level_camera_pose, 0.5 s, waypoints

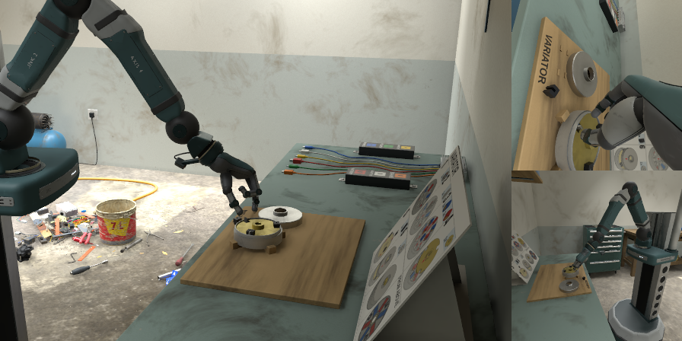R -19 483 1223, 26 86 -43, 86 -1 51, 13, tips 15 27 124, 15 66 126, 6 44 74. Base. Camera 1382, 0 31 95, 100 0 0
R495621556526586457586499551013t500500500i500500500m500500500 B500500500

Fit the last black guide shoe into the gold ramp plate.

R490624567537581455577500564002t501505499i500495499m500500498
